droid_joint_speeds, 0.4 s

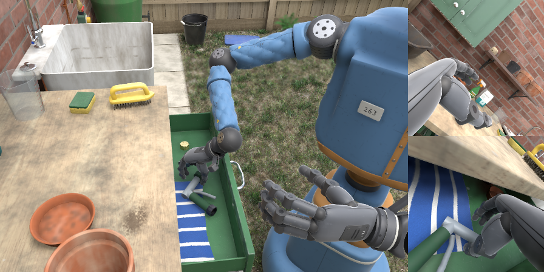R joints 53 62 -75 106 34 -96 131, 454 -440 44, 4 0 -100, 14 -99 1, 50, tips 17 14 124, 27 80 125, 6 80 125, -13 40 66. L joints 70 10 -44 66 113 -34 24, 657 -76 449, -24 -97 0, -96 24 -14, 78, tips 16 1 123, 28 -94 124, 6 -94 124, -17 -94 121. Torso joints 336. Camera 1038 33 853, -61 -46 -64, -61 79 2

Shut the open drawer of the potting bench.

[0.29, 0.20, 0.19, 0.45, 0.33, -0.47, -0.11, 0.25, 0.000, -0.015, 0.000, 0.001, 0.013, 0.000, 0.000, 0.014, 0.000, 0.000, 0.000, 0.000, 0.00, 0.00, 0.00, -0.01, 0.00, 0.00, -0.01, 0.19, 0.000, 0.000, 0.000, 0.000, 0.000, 0.000, 0.000, 0.000, 0.000, 0.000, 0.000, 0.000, 0.002]
